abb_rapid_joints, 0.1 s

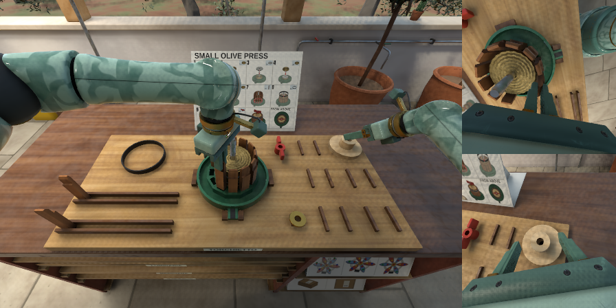R joints 45 50 -28 74 88 -71 -1, 624 -422 115, 60 25 -77, 38 -92 0, 75. L joints 102 16 -100 96 125 -98 -11, 448 26 174, 0 0 -100, -87 50 0, 8. Torso joints 357. Base. Head 0 48. Camera 138 0 552, 67 0 -74, 0 -100 0
T_ROB_R: MoveAbsJ [45.4,50.1,-27.8,74.3,88.5,-70.5,-1.1], vmax, fine, tool0;
T_ROB_R: g_MoveTo 75.0;
T_ROB_L: MoveAbsJ [101.8,16.0,-99.6,95.8,124.6,-98.0,-11.1], vmax, fine, tool0;
T_ROB_L: g_MoveTo 7.7;
Set_torso [356.8];
Set_base [0.0,0.0,0.0];
Set_head [-0.1,47.9];

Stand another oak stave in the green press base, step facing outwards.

T_ROB_L: MoveAbsJ [101.3,16.0,-99.7,95.6,123.9,-97.7,-11.3], vmax, fine, tool0;
T_ROB_L: g_MoveTo 0.0;
